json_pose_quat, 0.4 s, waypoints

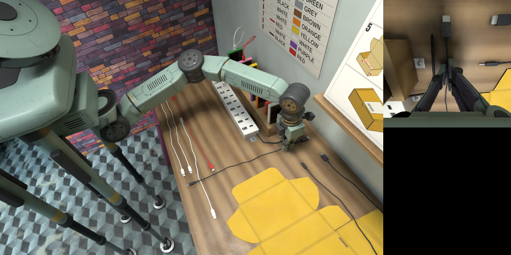R 809 -219 17, 0 0 -100, 2 -100 0, 3. Base. Camera 475 -664 798, 2 66 -75, 94 -27 -20
{"arm": {"position": [0.809, -0.219, 0.017], "rotation": [0.001, -1.000, -0.012, -0.001], "gripper": 0.003}, "base": [0.000, 0.000, 0.000]}

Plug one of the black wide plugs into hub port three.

{"arm": {"position": [0.791, -0.227, 0.027], "rotation": [0.001, -0.992, -0.123, -0.001], "gripper": 0.000}}
